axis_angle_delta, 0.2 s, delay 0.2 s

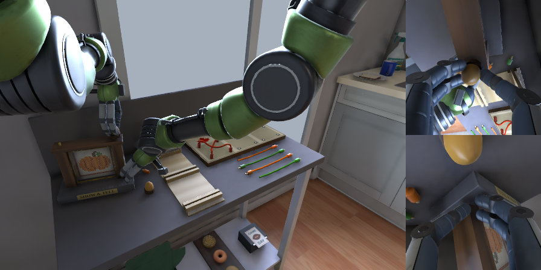R 586 13 47, 39 49 -78, -61 77 18, 6, tips 0 -12 145, 12 11 146, -12 11 146. L 631 24 195, -13 8 -99, 85 -51 -15, 18, tips 0 16 144, 12 -18 146, -12 -19 146. Base. Camera -40 125 518, 75 -46 -48, -52 -85 1

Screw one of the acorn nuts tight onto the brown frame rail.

right position: -0.2 -0.1 -0.9; rotation: -0.96 0.09 -0.28 0.5; gripper: 1.1; thumb: 0.0 0.0 0.0; index: 0.0 0.8 0.5; middle: 0.0 0.0 0.0
left position: -0.1 -0.1 -0.1; rotation: 0.01 0.01 -1.00 50.6; gripper: 0.3; thumb: 0.0 -0.7 -0.3; index: 0.0 0.9 -0.3; middle: 0.0 0.7 -0.3
base: 0.0 0.0 0.0
